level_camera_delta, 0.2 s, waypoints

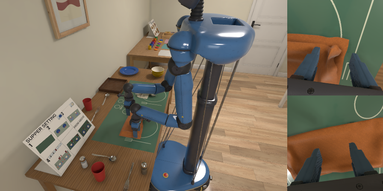R -117 868 1047, 0 100 0, 28 0 96, 54. L -55 923 871, 0 100 0, -24 0 -97, 58. Base. Camera 1719, 0 56 83, 100 1 0

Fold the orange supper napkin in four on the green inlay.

L500505498501500501500 B500500500
